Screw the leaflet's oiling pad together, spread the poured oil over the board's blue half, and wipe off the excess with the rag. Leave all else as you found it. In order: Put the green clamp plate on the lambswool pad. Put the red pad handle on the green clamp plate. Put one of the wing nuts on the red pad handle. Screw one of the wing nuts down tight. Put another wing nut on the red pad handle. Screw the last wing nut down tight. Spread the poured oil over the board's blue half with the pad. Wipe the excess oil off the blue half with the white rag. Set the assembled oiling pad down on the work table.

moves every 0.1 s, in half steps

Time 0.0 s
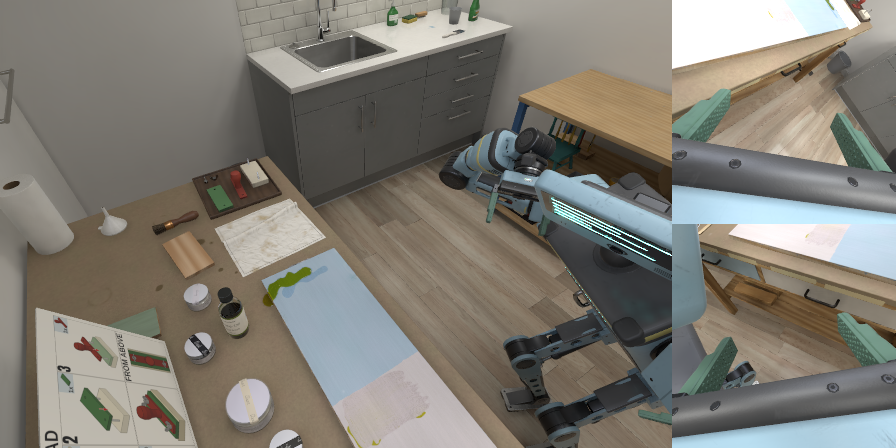C543 R600666415467558426407494536110e591687506 L615682299428548550534462586110e679727256

hold
E500492
E500471
E500440
E485422
E438441
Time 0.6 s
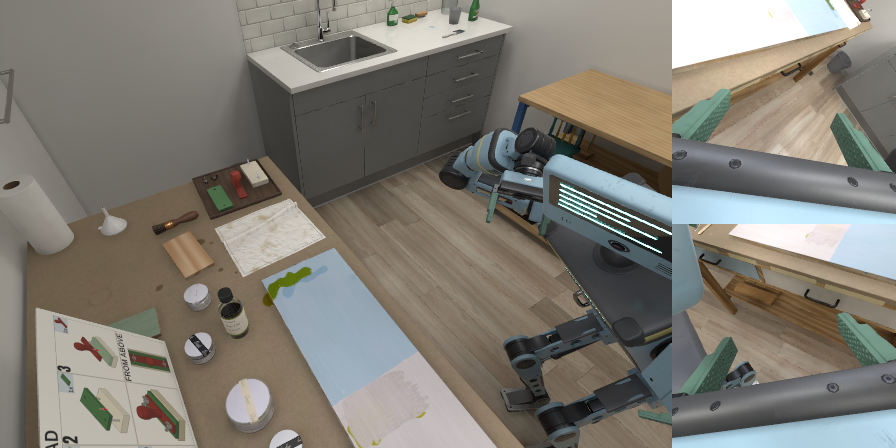C543 R600667415468558426407494536110e591687506 L615682299428548550534462586110e679727256

E391468
E360489
E362505
E408544
E453568
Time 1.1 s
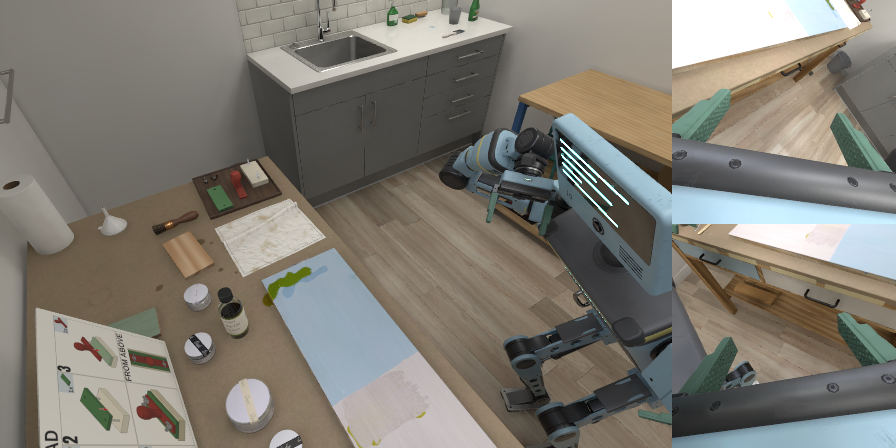C543 R600667415468558426407494536110e591687506 L615682299428548550534462586110e679727256

E484569
E495546
hold
hold
hold
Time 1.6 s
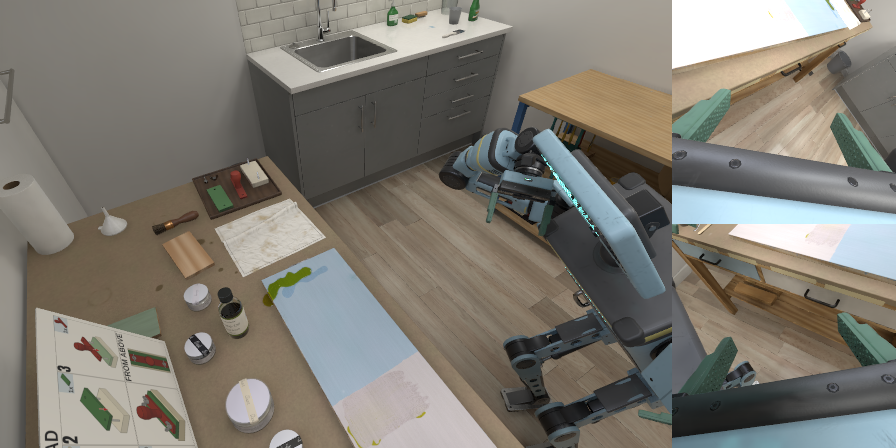C543 R600667415468558426407494536110e591687506 L615682299428548550534462586110e679727256

hold
hold
hold
hold
R502492500e502492500 L500492500e500494500
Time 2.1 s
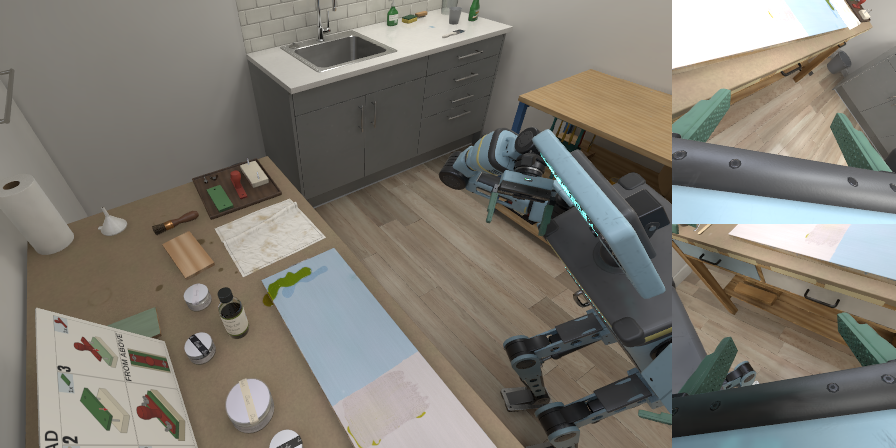C543 R600667415468558426407494536110e591687506 L615682299428548550534462586110e679727256

R502480500e506480502 L502480500e500482500
R502468500e510470504 L502468500e502470500
R502458500e510462502 L502458500e504458500
R500450500500500502500e508454500 L502450500500500502500e504450496
R500452500e506456498 L500452500e502450494
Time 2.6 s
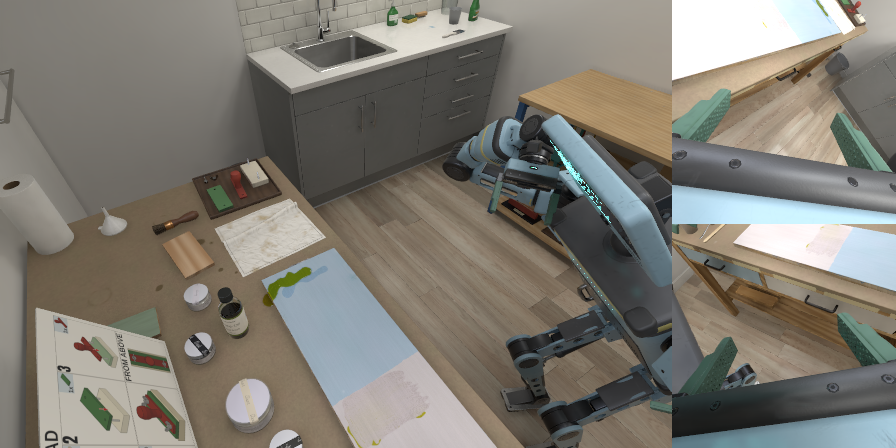C543 R600657415467558426407494536110e593677506 L616672299428547550535462586110e680718255

R500460500e506464500 L500460500e502458496
R500466500e506468502 L500466500e502464500
R500468500e506470502 L500468500e502466500
R500466500e506470500 L500466500e500464500
R498466500e506468500 L498466500e500464500
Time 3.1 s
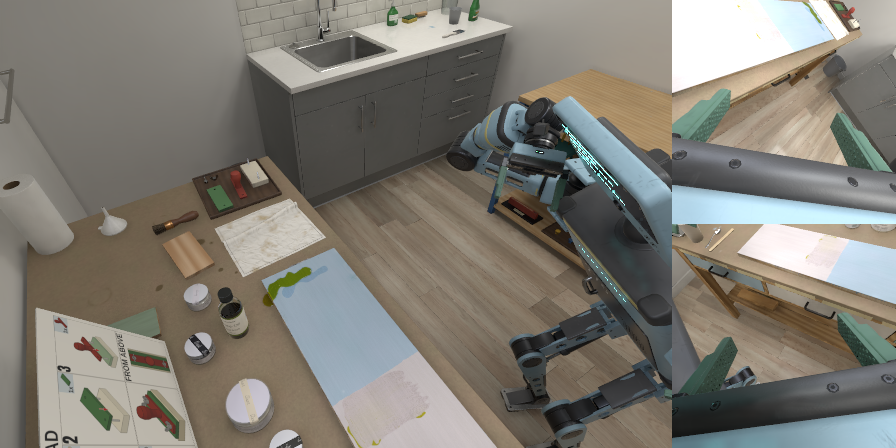C543 R600647415467558426407494536110e594668506 L616663299428547550535462586110e680707255

R498466500e506468502 L498466500e502464500
R500464500e506466500 L500464500e502462500
R500460500e506464500 L500462500e500460500
R500462500e506464502 L500462500e500460500
R500464500e506464502 L500462500e502460500
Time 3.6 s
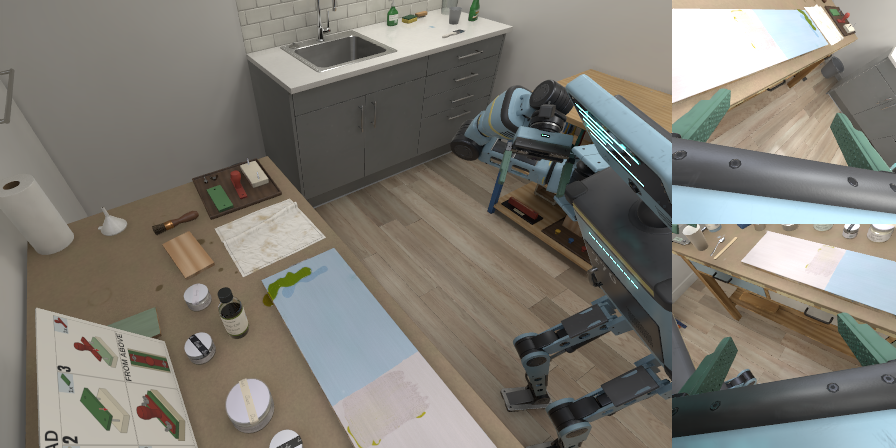C543 R600636415467558426407494536110e596658506 L615652299428547550535462586110e681697255

R500462500e506464502 L500462500e502460500
R500462500e506464502 L500464500e500462500
R498466500e506468502 L500468500e500466502
R498476500500500498500e510476506 L498476500500500498500e502474506
R498490500
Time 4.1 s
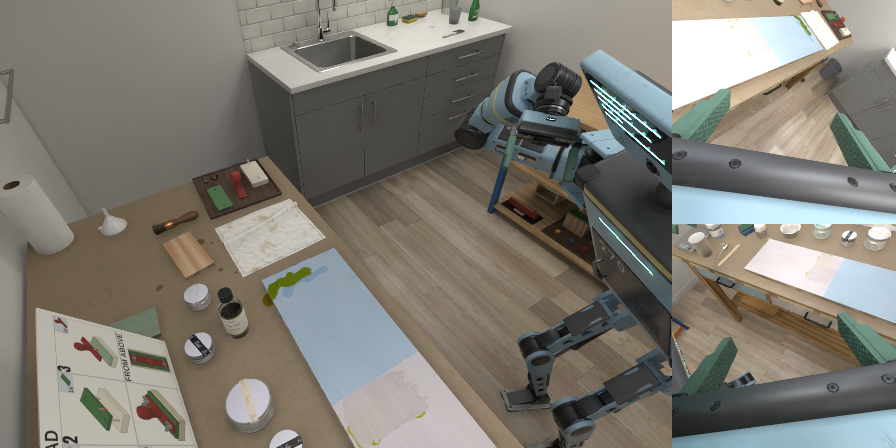C543 R600627415467558426407494536110e598649507 L615643299428547550535462586110e681687255

R498500500
hold
hold
hold
hold
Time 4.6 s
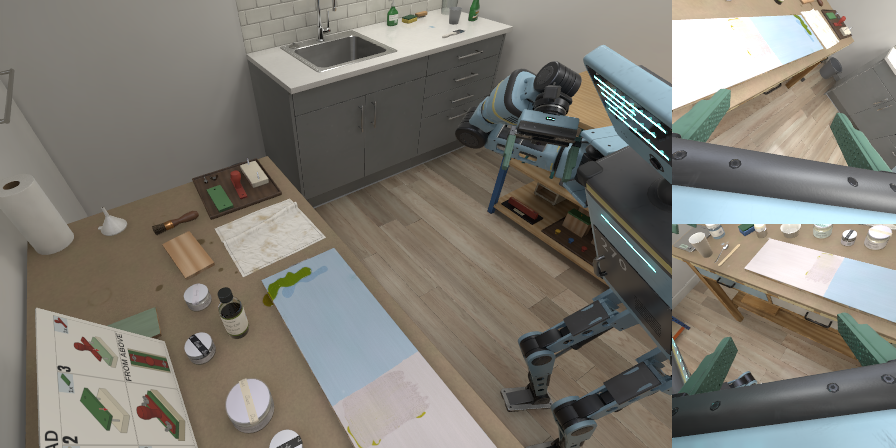C543 R600627415468558426407494536110e598649507 L615642299428548550534462586110e681687255

hold
B501498500
B501497501
B501495501
B502494501
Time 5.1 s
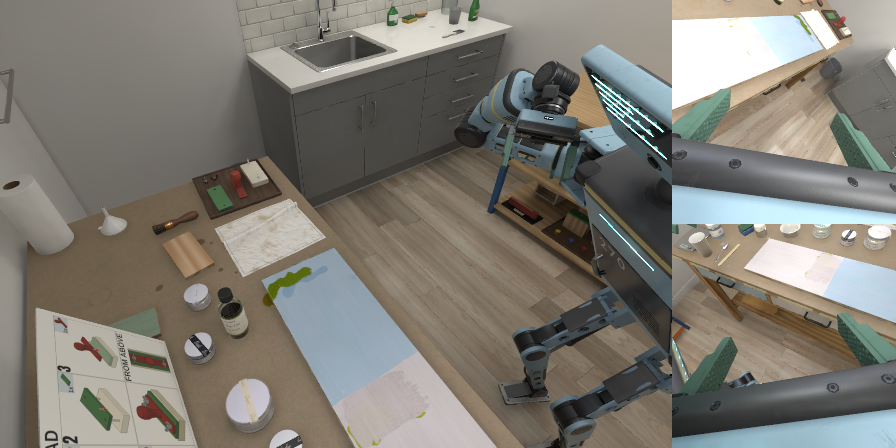C543 R599627416468558426407494536110e598649508 L615642300428548550534462586110e681687256

B503493502
B503491503
B503490503
B504488502
B505487503
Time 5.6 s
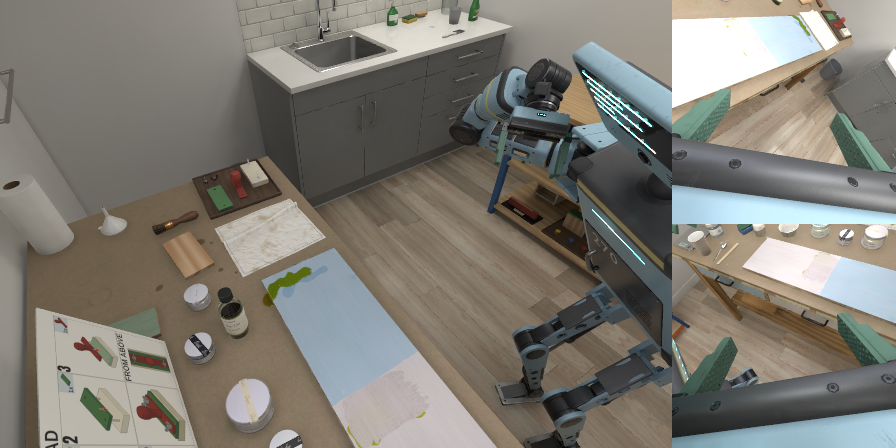C543 R597627420468558425407494535110e594649512 L614642304428548550534462586110e680687261

B505485504
B505484504
B506483504
B506482504
B507480504
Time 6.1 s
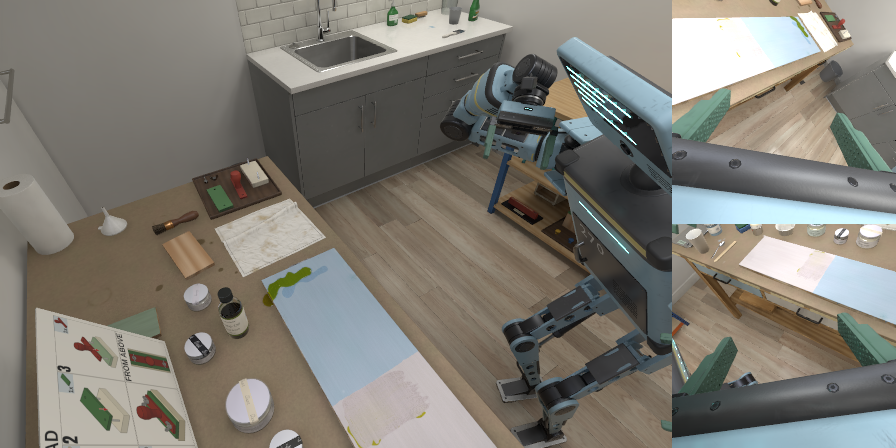C543 R593627426469558425406494534110e588649519 L611642311427548549532462586110e678687270

B507479505
B507478506
B508477506
B509476506
B509474506
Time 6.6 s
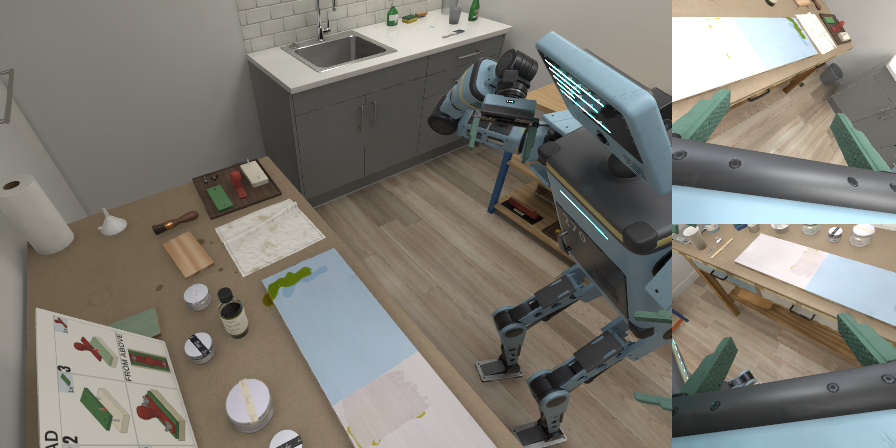C543 R586627437471558424405494532110e580649529 L607642322426548547530462587110e675687281

B509473506
B509472506
B510471507
B510470507
B510469507
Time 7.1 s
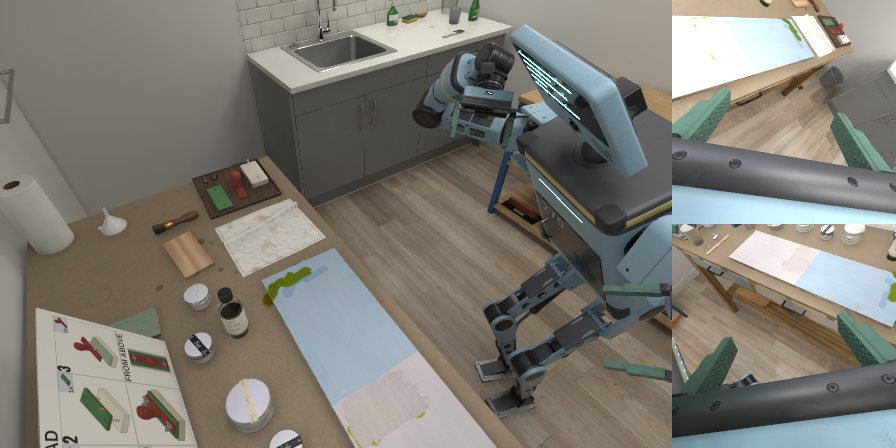C543 R578627449473558424405494529110e569649541 L601642334425548545528462588110e670687296

B511468508
B512467508
B512467508
B512466508
B512465509
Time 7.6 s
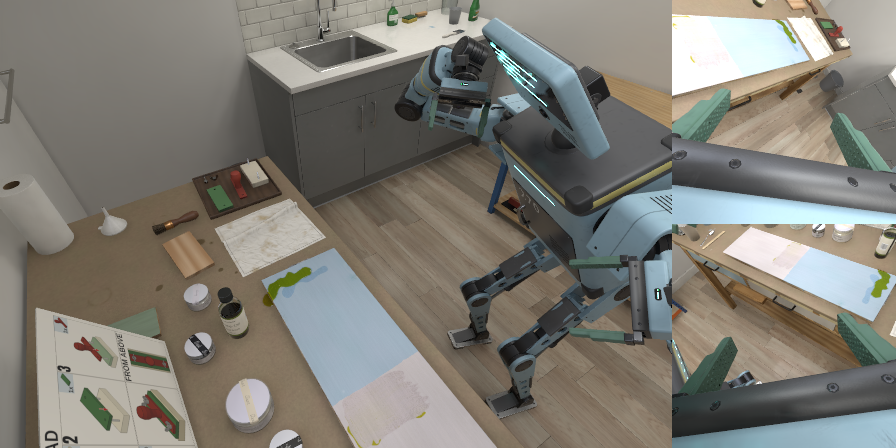C543 R567627463475558423404494527110e556649555 L595642349423548543526462589110e665687312

B512464509
B512464509
B513463509
B513462509
B513462509
